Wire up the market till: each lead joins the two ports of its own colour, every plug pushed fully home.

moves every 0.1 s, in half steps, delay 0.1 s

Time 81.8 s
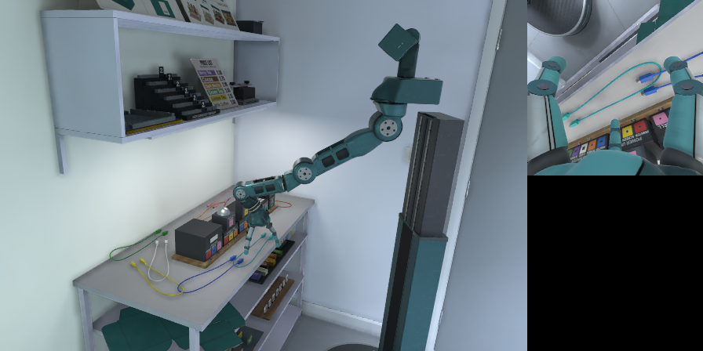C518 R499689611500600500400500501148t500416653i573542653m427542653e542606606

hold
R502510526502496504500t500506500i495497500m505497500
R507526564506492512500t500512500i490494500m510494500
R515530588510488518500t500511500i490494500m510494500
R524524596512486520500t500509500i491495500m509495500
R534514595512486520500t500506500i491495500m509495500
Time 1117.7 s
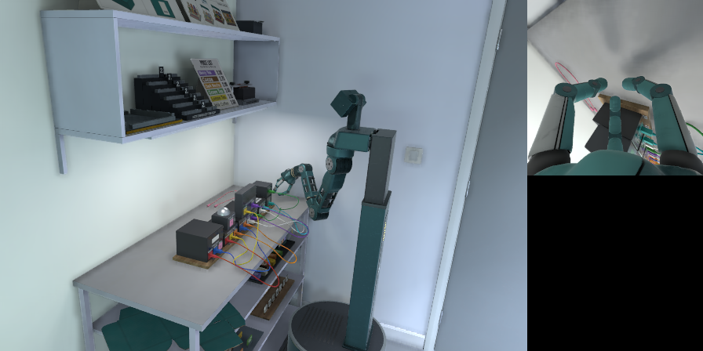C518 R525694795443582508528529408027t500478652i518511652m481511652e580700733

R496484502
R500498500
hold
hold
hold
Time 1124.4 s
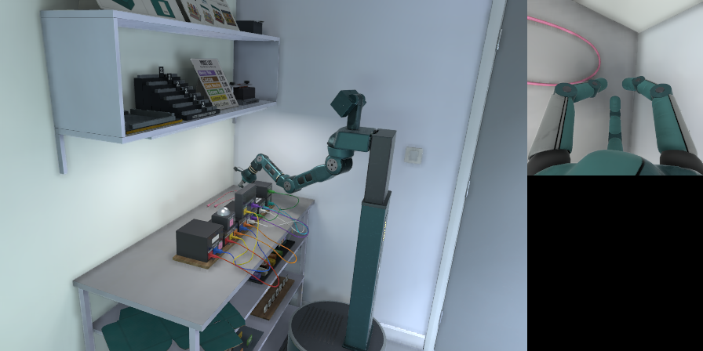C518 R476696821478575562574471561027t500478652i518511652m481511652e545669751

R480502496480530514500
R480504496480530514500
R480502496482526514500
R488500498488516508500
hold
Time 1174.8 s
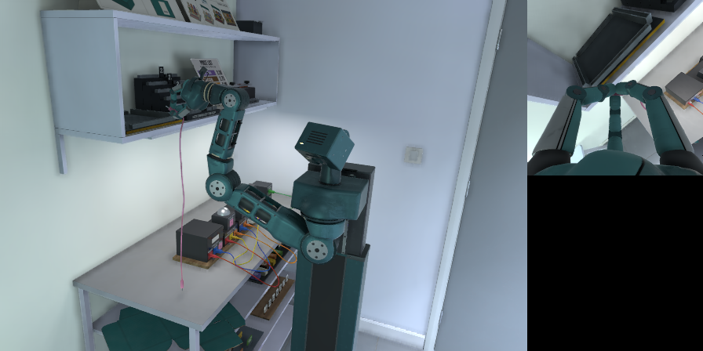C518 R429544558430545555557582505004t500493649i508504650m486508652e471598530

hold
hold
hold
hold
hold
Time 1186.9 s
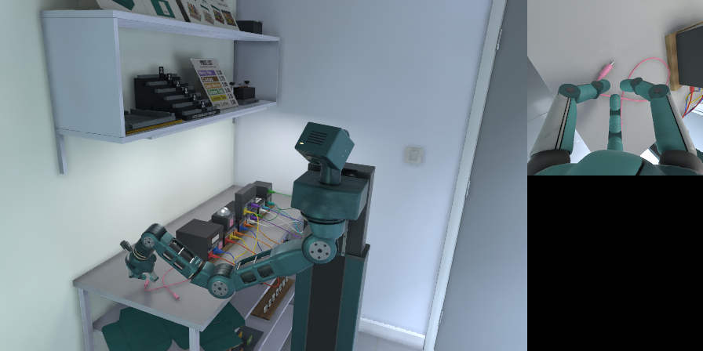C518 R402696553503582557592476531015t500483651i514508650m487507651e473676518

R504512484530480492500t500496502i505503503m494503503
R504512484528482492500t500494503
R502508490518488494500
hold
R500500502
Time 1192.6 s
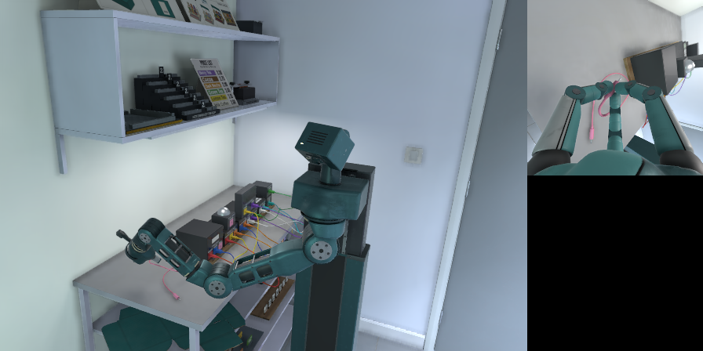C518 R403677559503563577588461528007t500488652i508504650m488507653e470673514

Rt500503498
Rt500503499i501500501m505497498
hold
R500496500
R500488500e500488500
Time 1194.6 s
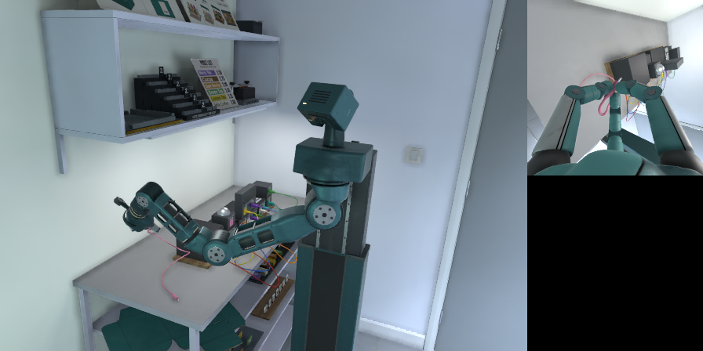C518 R403646559503563578588461528007t500487652i508505651m488507652e470640514

R500460500e500462500
R500468498e502466500
R500478498e504474498
Re504488500
hold
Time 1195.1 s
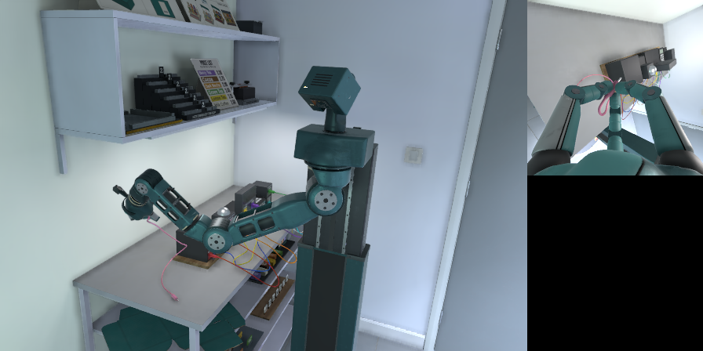C518 R403637559503563578588461528007t500487652i508505651m488507652e470633514

hold
hold
hold
R522516502500486500500
R544534505500470500500
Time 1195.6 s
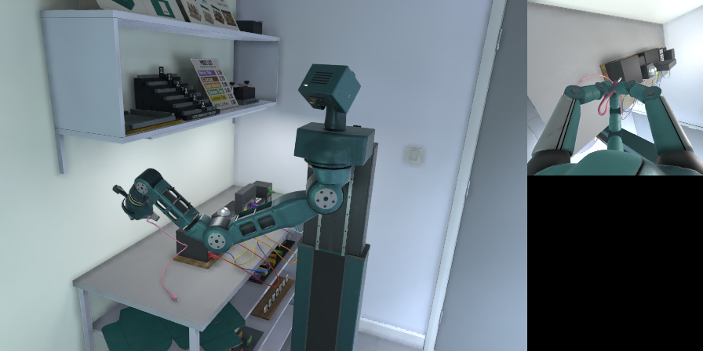C518 R405639559500563578587461532007t500487652i508505651m488507652e472636514

R552542505500466500500t500504499
R550540505498466500500t500505498i498499499m506496497
R550542505498466498500m507496497
R550542505500468498500t500506497i497498498m508495496
R548540505500468498500i497498498m509495495
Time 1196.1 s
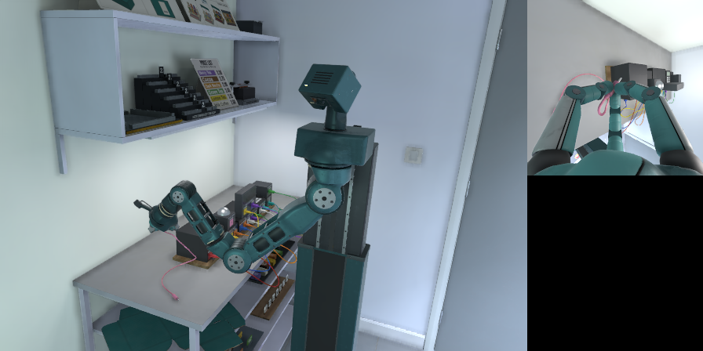C518 R417649560477564574573461556005t500488652i506504650m488507652e485652518

R550540505500466498500i498499499m508495496
R550542505498466500500t500503499i502501501m505497498
R550542505498468500500
R550540505500468500500
R550542505500466498500i502501501m504497498
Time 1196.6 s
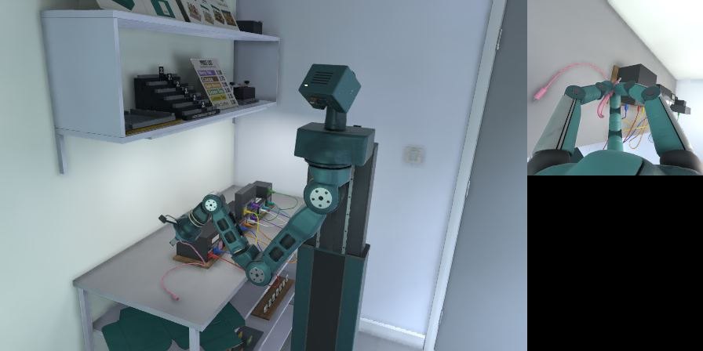C518 R430661561455564562551461577005t500487652i506504650m488507653e503666522

R552542505500466498500
R548538505498470500500
R528522502498482500500
R508508500
R500502500
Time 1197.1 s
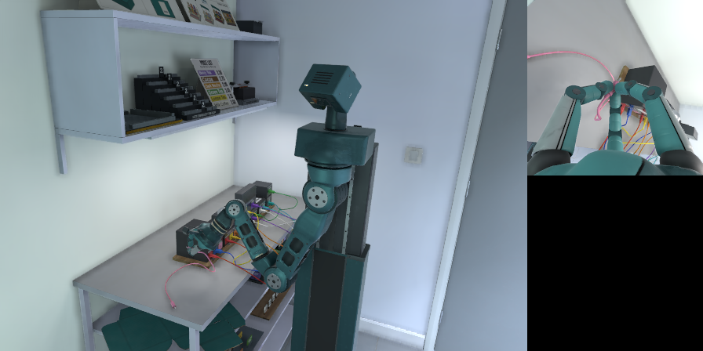C518 R440669561441564549531462587007t500488652i508504650m488507653e519672523

hold
hold
hold
hold
hold
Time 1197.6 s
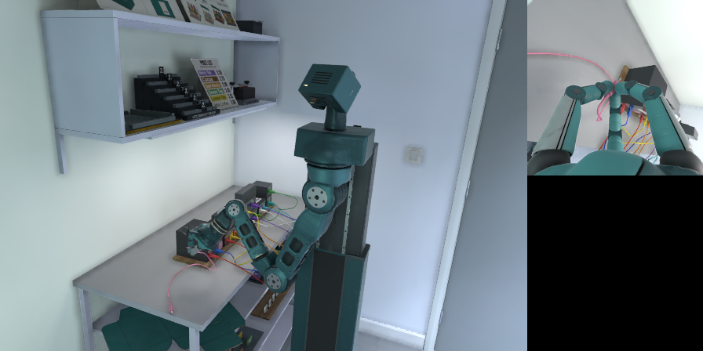C518 R440669561441564549531462587007t500488652i508504650m488507653e519672523

B495500501
B483500504
B471500506
B468500507
B476500506
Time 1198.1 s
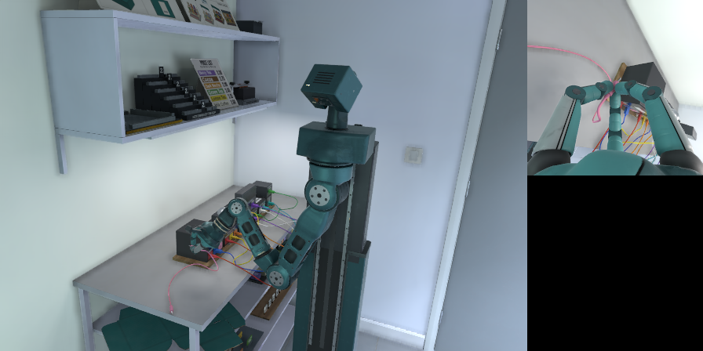C518 R443670567441564549530461587007t500488652i508504650m488507653e522672529

hold
hold
hold
hold
R504498506500500500500
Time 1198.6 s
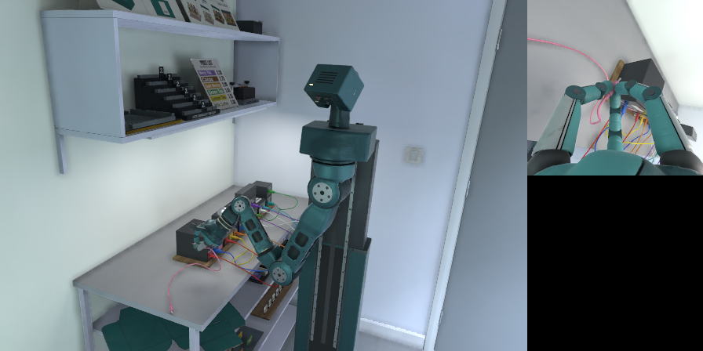C518 R444670569440564548529461587007t500488652i508504650m488507653e524672534

hold
R500500502
hold
hold
hold
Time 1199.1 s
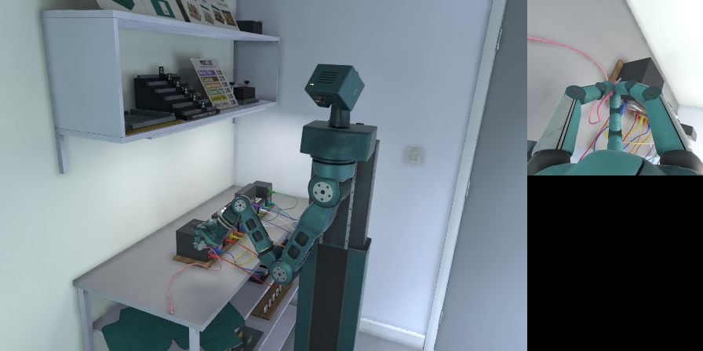C518 R444670570440564548529461587007t500488652i508504650m488507653e524672534

hold
R504500510500502500500
R504500512500504500500
R502498508
hold
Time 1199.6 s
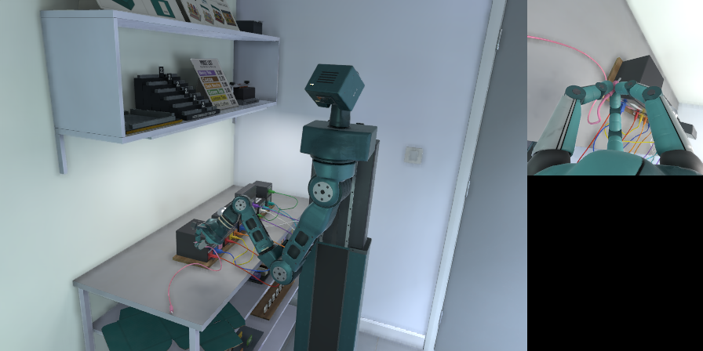C518 R445670572441564549531462587007t500488652i508504650m488507653e524672535

hold
hold
R494496470
R489492438
R487492424
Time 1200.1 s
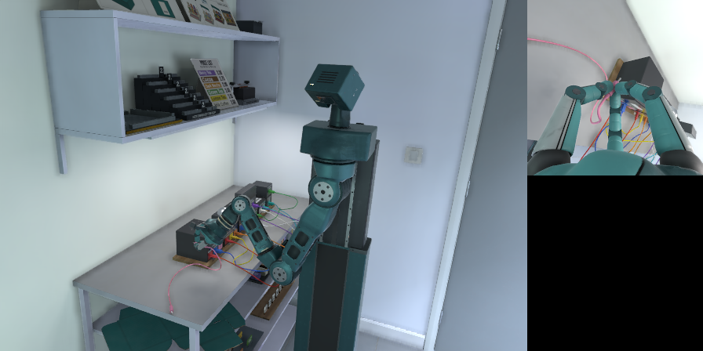C518 R444669568441564549531462587007t500488652i508504650m488507653e524672534

R489494424
R489496428
R489500430
R493510430
R497522432
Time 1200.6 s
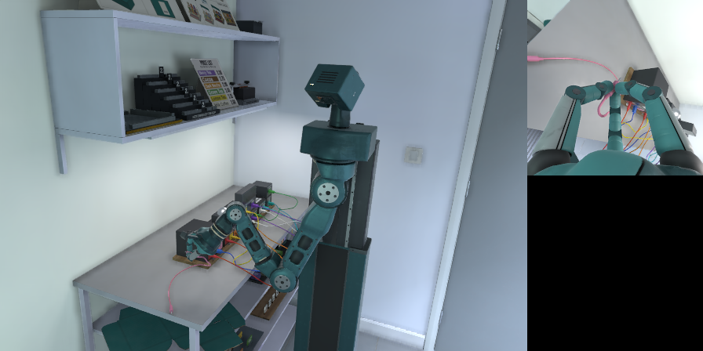C518 R441669546442564549531461587007t500488652i508504650m488507653e523674524

R503540446
R511556464
R518564486
R522566506
R524560528
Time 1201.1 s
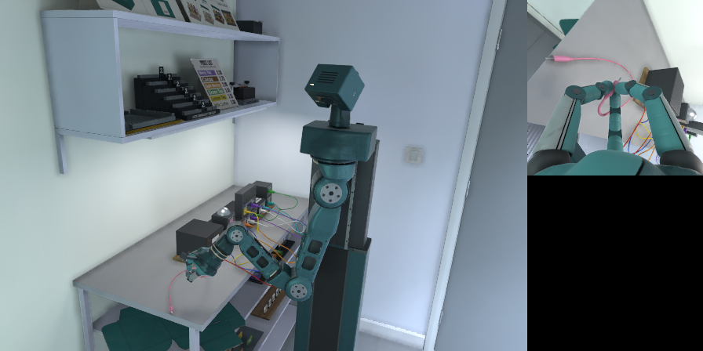C518 R444682538442564549531461587007t500488652i508504650m488507653e534677520

R523552544
R523540554
R521530562
R521522566
R519518568
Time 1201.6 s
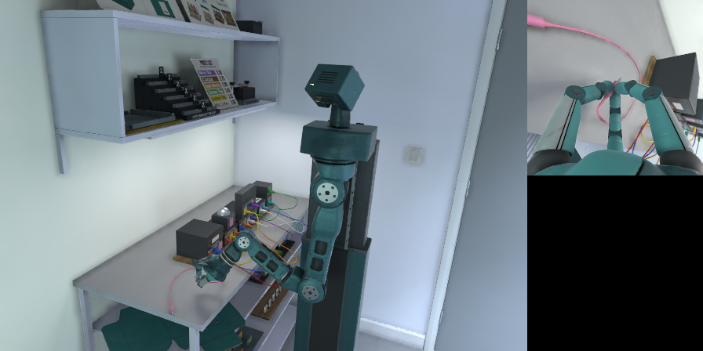C518 R450693552441564549531462587007t500488652i508504650m488507653e545678520

R517512570
R515506572
R511504572
R505504574
R501502574
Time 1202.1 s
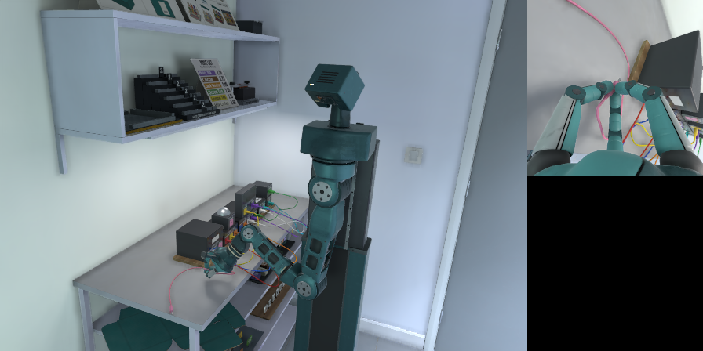C518 R454696571441564549531462587007t500488652i508504650m488507653e544678523

R499500568
R499500542
hold
hold
hold
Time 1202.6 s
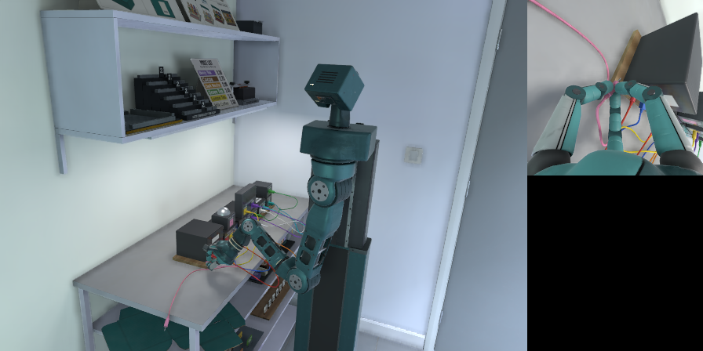C518 R453696583441564549531462587007t500488653i508504650m488507653e539677529

hold
hold
R498500500
hold
hold
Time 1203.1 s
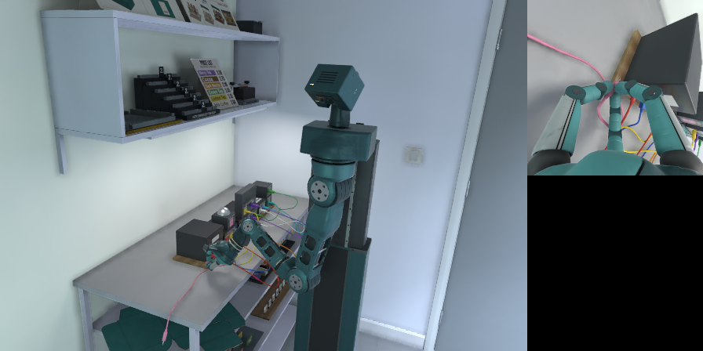C518 R453696583441564549531462587007t500488653i508504650m488507653e539677529

hold
hold
hold
hold
hold
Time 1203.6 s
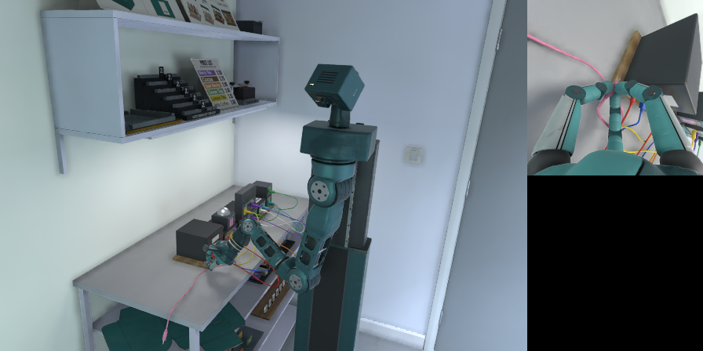C518 R453696583441564549531462587007t500488653i508504650m488507653e539677529

hold
hold
hold
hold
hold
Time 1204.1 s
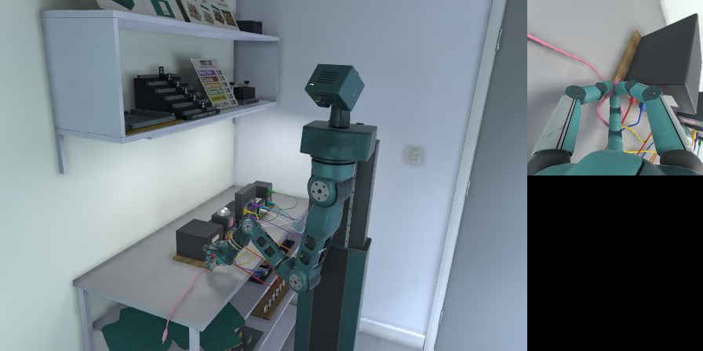C518 R453696583441564549531462587007t500488653i508504650m488507653e539677529

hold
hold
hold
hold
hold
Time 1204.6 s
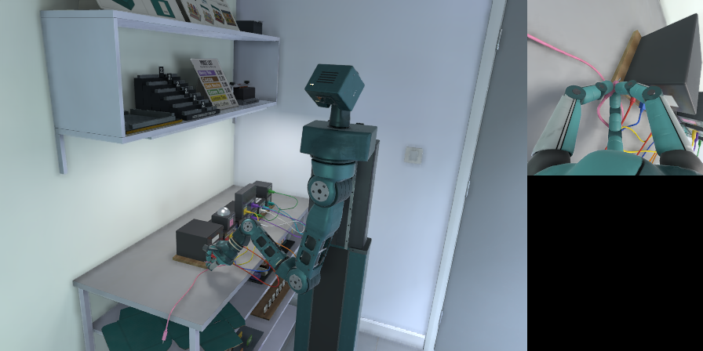C518 R453696583441564549531462587007t500488653i508504650m488507653e539677529

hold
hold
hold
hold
Rt500502499m505497497
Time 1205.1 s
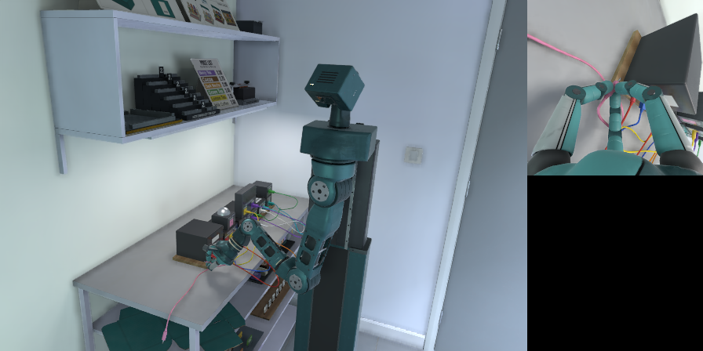C518 R453696583441564549531462587007t500488653i508504650m488507653e539677529

hold
hold
hold
hold
hold
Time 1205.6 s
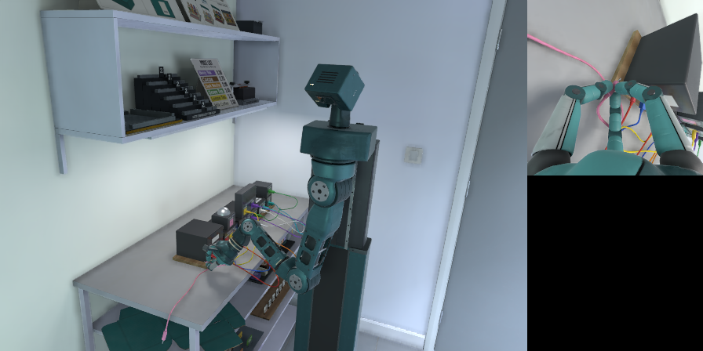C518 R453696583441564549531462587007t500487653i508504650m489506652e539677529

hold
Rt500504498m504497498
hold
hold
R510494498i499500500m504496498
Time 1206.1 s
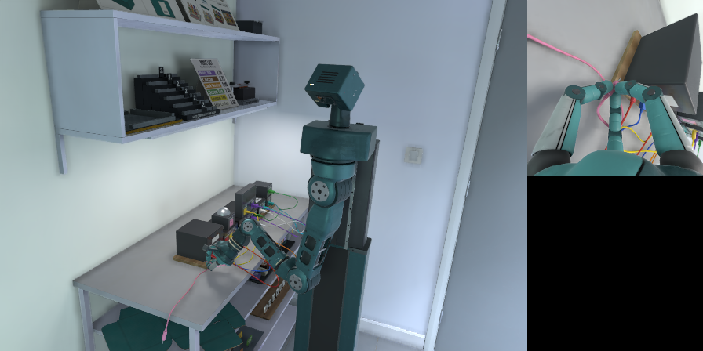C518 R453696583441564549531462587006t500487652i508504650m489507652e539677529

R520488498500498502500m504496498
R510496516m504496497
R491510538500498500500m504496497
R479524536
R480532524m504496498
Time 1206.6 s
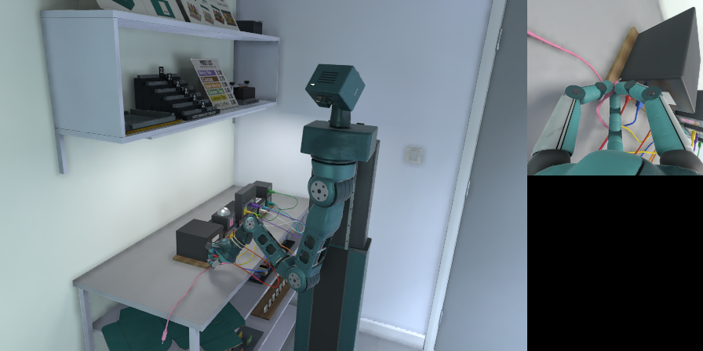C518 R454697588440564548530462588006t500487652i507504650m489507652e538677531

R488528510m504496498
R496518502m503497499
R500512500t500501499m501499499
R502512500t500499500m500500499
R502514500t500498500i501501500m499501500
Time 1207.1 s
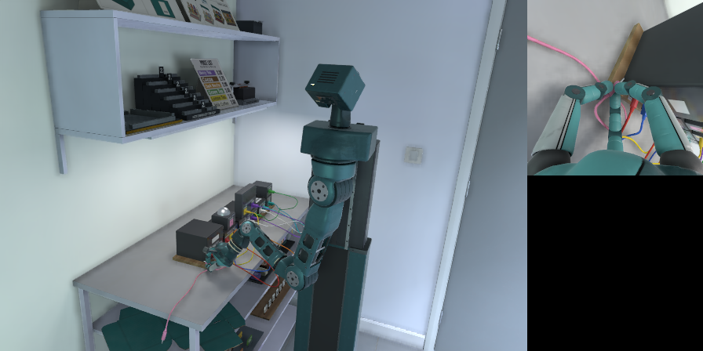C518 R452702590440563548530462587007t500487652i507504650m488507652e537676532

R502516498500502498500t500497500i502501500m498501500
R502516498500504500500t500498500i502501500m498501500
R502510496502502504500t500501500i500500501m501500500
R504508496504500506500t500505498i494497498m505497498
R504506498506500506500t500506498i492495496m507496497
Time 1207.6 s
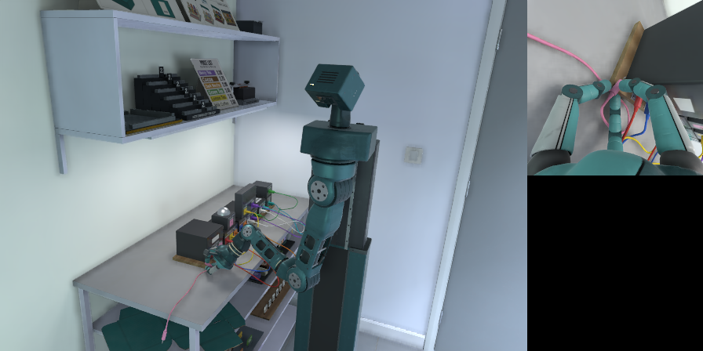C518 R452704589438560551532460586013t500486652i514508653m488507652e539677530

R502506498510502510500
R504508496512500514500t500505498i491495495m506497497
R506506496514500516500t500505498i490494495m507496497
R504506496514500516500t500506497i489494495m508496496
R502504496512500516500i489494494m508495495
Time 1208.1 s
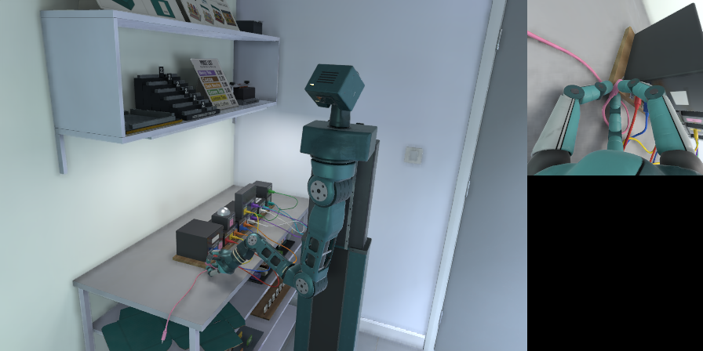C518 R453704589432545557538455581009t500487652i511507652m489506651e545678524

R504504496512500514500t500507496
R502502498508500508500t500507497
R502500498t500506498i492495496m507496497
R502496498t500504499i493496497m505497498
R504490498t500504498
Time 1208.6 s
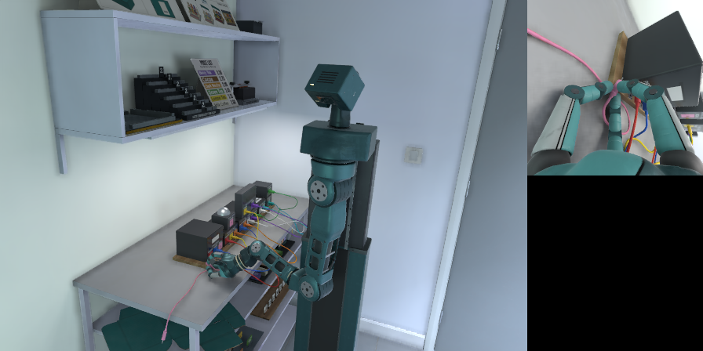C518 R453704589429537559541454578008t500487652i510506651m489506651e548678521

R512482490t500505498m506496497
R520478482
R528476476
R534476473
R524486480
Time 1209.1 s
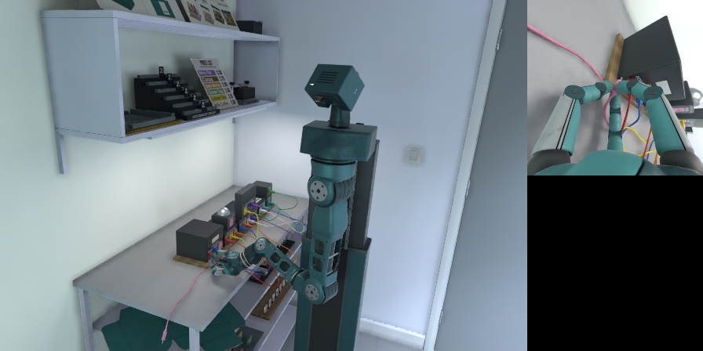C518 R458699584429537559541454579008t500487652i510506652m489506652e551679518

hold
hold
hold
hold
hold
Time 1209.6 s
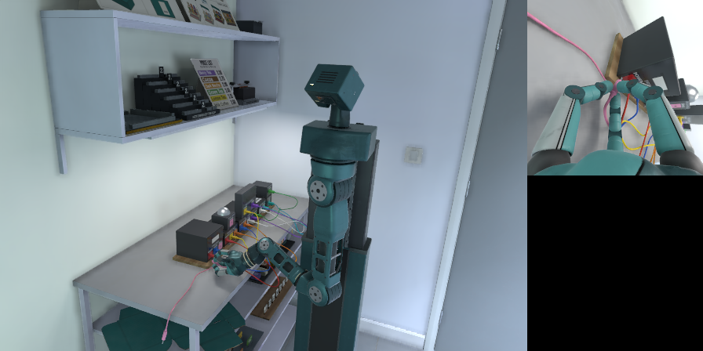C518 R460698583429537559541454578008t500487652i510506652m489506652e554678515

R500494498
R502466494t500510495i488493493m512493493
R502442492t500515492i481489488m518490489
R502456494t500516492i480489487m519489488
Rt500515492
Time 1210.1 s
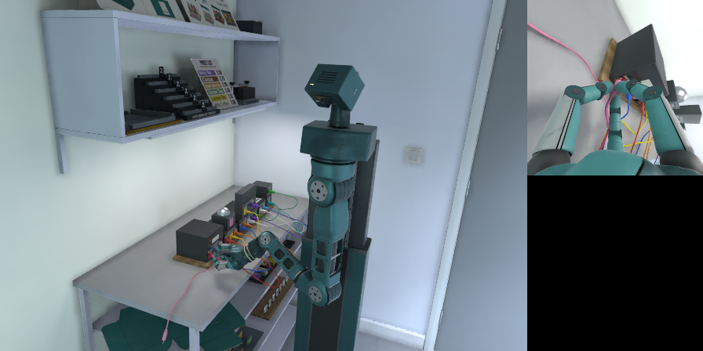C518 R461689581429537559541454578006t500488652i509505651m489506651e553678516

R500498500
Rm519489488
hold
hold
hold
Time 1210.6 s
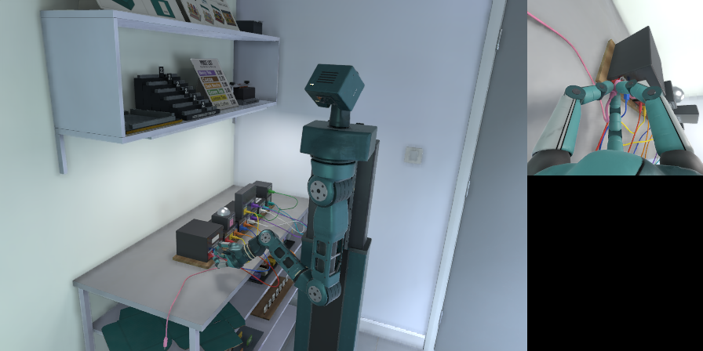C518 R461689581429537559541454578006t500488652i509505651m490506651e553678516

hold
R498500498 B499500500
R498500496 B498500500
R498500494 B496500500
R496500492 B495500500
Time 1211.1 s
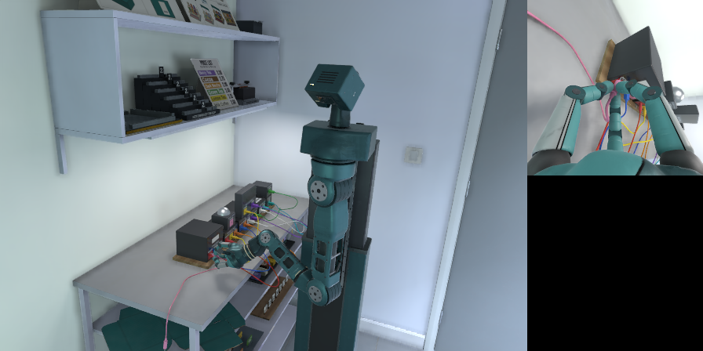C518 R461689581429537560541454578006t500488652i509505651m490506651e554678516

R496500490 B495500500
R496500490 B495500500
R494500488 B493500500
R494500484 B492500501
R494500484 B492500501
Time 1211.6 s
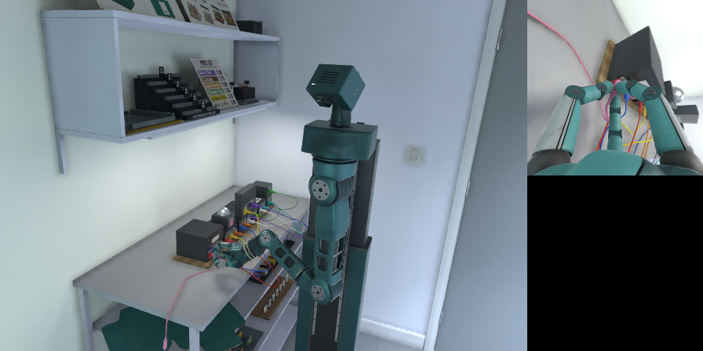C518 R460689581429537560541454578006t500488652i509505651m490506651e556678518

R492500484 B491500500
R492500482 B490500500
R492500480 B489500500
R490500480 B488500500
R490500478 B488500500
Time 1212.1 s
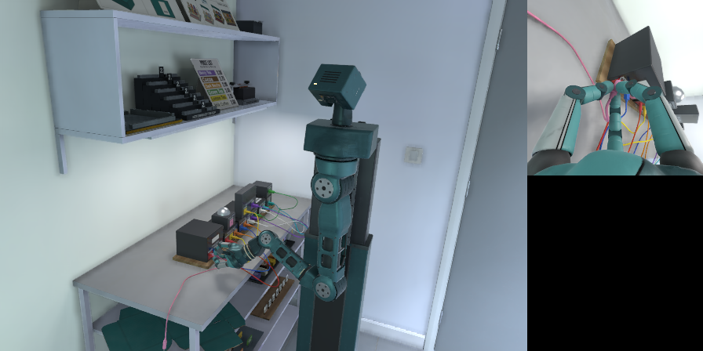C518 R461689581429537560541454578006t500488652i509505651m490506651e559678522

R490498478 B488500501
R490498476 B487500501
R488500474 B486500500
R488500472 B485500500
R488500472 B485500500
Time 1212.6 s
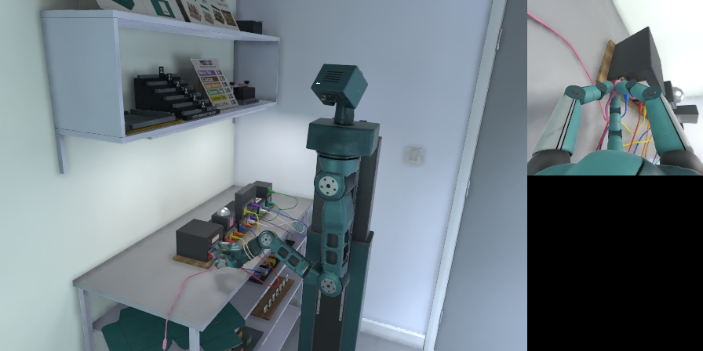C518 R460689581429537560541454578006t500488652i509505651m490506651e564678529

R488500472 B484500500
R488500472 B484500500
R488500470 B484500500
R486500470 B484500500
R486502470 B483500500
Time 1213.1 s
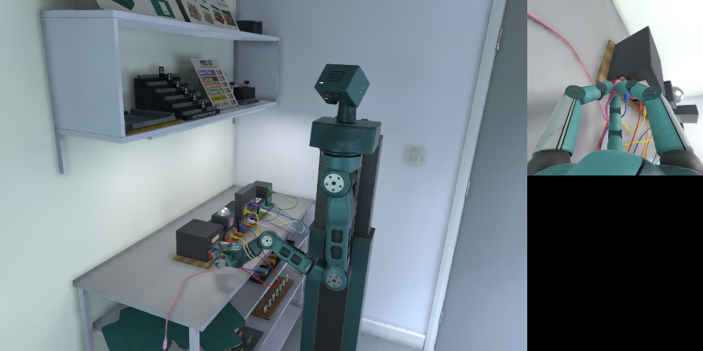C518 R461689581429537560541454578006t500488652i509505651m490506651e568678538

R486500470 B483500500
R487500468 B483500500
R487500468 B483500500
R487500468 B483500500
R486498470 B483500500
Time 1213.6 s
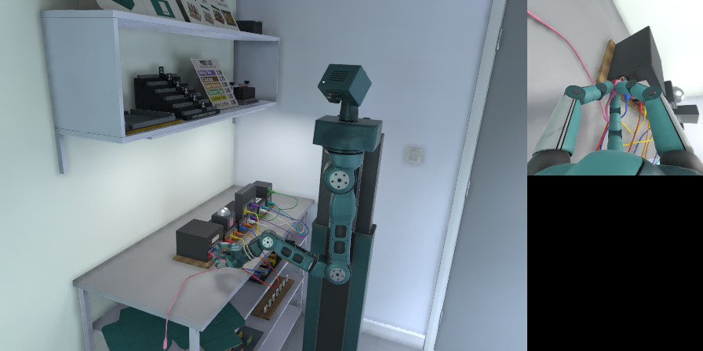C518 R461689581429537560541454578006t500488652i509505651m490506651e571678548

R486498470 B483500500
R486500470 B483500500
R487502468 B483500500
R489500468 B484500500
R488498470 B484500500
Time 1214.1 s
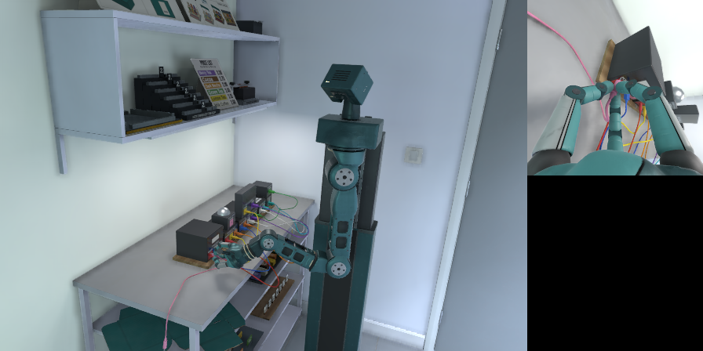C518 R461689581429537560541454578006t500488652i509505651m490506651e572678559

R486500472 B484500500
R486500472 B484500500
R488500472 B485500500
R490500474 B486500500
R490500474 B486500500
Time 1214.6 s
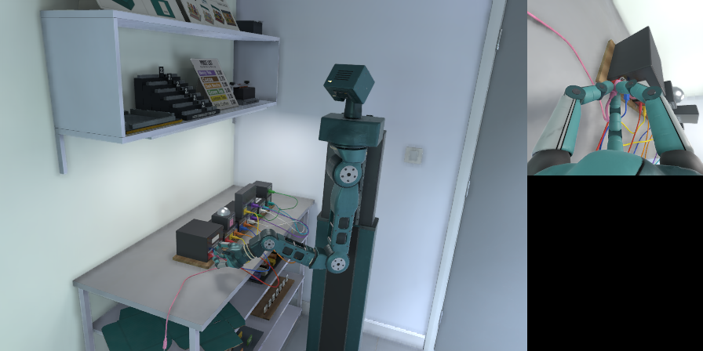C518 R460689581429537560541454578006t500488652i509505651m490506651e572679566

R488500474 B487500500
R490500476 B487500500
R490500478 B488500500
R490500478 B488500500
R492500480 B489500500
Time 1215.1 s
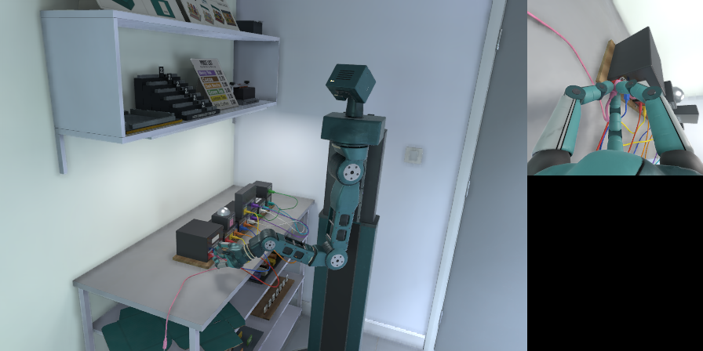C518 R460689581429537560541454578006t500488652i509505651m490506651e571678572

R492500482 B490500500
R492500484 B491500500
R492500484 B491500500
R494500486 B492500500
R496500488 B493500500
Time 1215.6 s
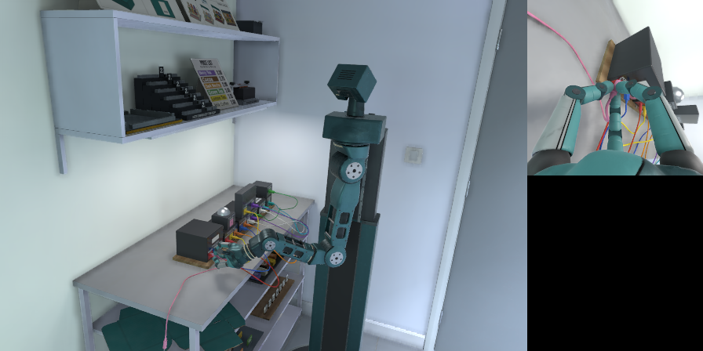C518 R460689581429537560541454578006t500488652i509505651m490506651e570678576

R496500488 B494500500
R496500490 B495500500
R496500492 B496500500
R496500494 B497500500
R498500496 B498500500
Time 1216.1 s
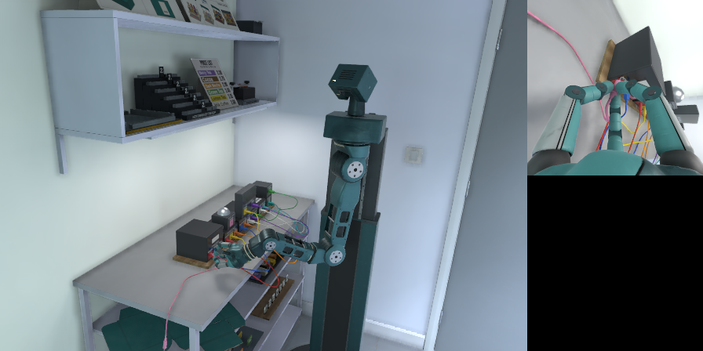C518 R461689581429537559541454578006t500488652i509505651m490506651e570678578

hold
R500500498
hold
hold
hold
R502474500498490500500
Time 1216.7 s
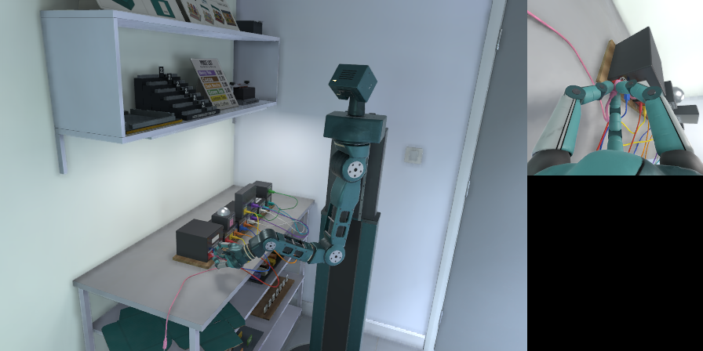C518 R461689581429537559541454578006t500488652i509505651m490506651e570678579

R504446502498478500500
R504436502498474500500
R504438502498476500500
R502438502498476500500
R502438502498476498500
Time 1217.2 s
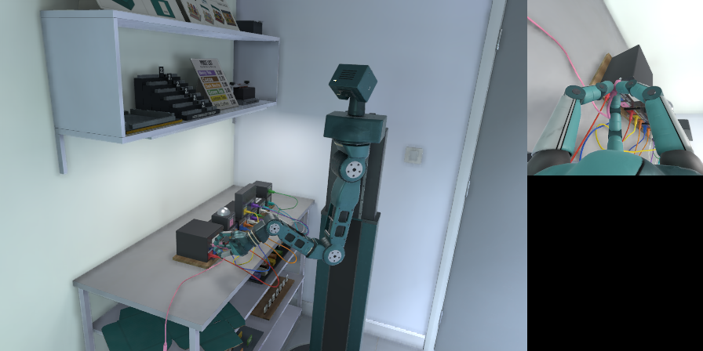C518 R461677581420538545527455585006t500488652i509505651m490506651e569678580

R502438502498476498500
R502444502498476500500t500516491i480488486m520488487
R500466502498486500500i481489487m519489487
R500488500t500515492m519489488
R500498498500500500500
